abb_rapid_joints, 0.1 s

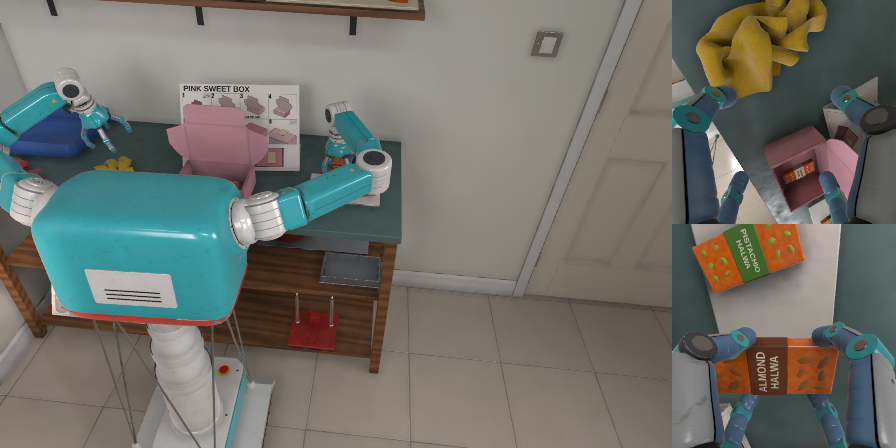R joints 72 75 -58 86 91 -92 -102, 523 -429 96, 7 -2 -100, -63 77 -6, 67, tips 0 -40 122, 40 0 123, 0 40 123, -40 0 123. L joints 69 71 -29 116 -87 100 87, 453 279 214, 31 -16 -94, 85 48 20, 104, tips 0 58 123, 59 0 123, 0 -59 123, -59 0 123. Torso joints 352. Base. Camera -837 -475 983, 77 3 -63, 6 -100 3
T_ROB_R: MoveAbsJ [72.3,74.9,-58.0,86.1,90.5,-92.0,-102.2], vmax, fine, tool0;
T_ROB_R: g_MoveTo 66.7;
T_ROB_R: Set_thumb [0.0,-39.7,122.4];
T_ROB_R: Set_index [39.7,0.0,122.9];
T_ROB_R: Set_middle [0.0,40.4,122.7];
T_ROB_R: Set_ring [-40.2,0.0,122.6];
T_ROB_L: MoveAbsJ [69.0,71.2,-29.3,116.3,-87.5,100.4,87.0], vmax, fine, tool0;
T_ROB_L: g_MoveTo 103.6;
T_ROB_L: Set_thumb [0.0,58.5,123.4];
T_ROB_L: Set_index [58.6,0.0,123.2];
T_ROB_L: Set_middle [0.0,-58.6,123.2];
T_ROB_L: Set_ring [-58.6,0.0,123.2];
Set_torso [352.2];
Set_base [0.0,0.0,0.0];

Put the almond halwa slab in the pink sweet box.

T_ROB_R: MoveAbsJ [73.8,76.9,-55.8,97.3,89.3,-91.7,-92.2], vmax, fine, tool0;
T_ROB_R: g_MoveTo 51.7;
T_ROB_R: Set_thumb [0.0,-12.0,112.1];
T_ROB_R: Set_index [-0.2,0.0,105.4];
T_ROB_R: Set_middle [0.0,0.5,105.3];
T_ROB_R: Set_ring [-0.3,0.0,105.0];
T_ROB_L: MoveAbsJ [68.9,71.2,-29.4,116.2,-87.6,100.3,86.9], vmax, fine, tool0;
T_ROB_L: g_MoveTo 104.0;
T_ROB_L: Set_thumb [0.0,58.6,123.3];
T_ROB_L: Set_index [59.0,0.0,123.5];
T_ROB_L: Set_middle [0.0,-59.0,123.5];
T_ROB_L: Set_ring [-59.0,0.0,123.5];
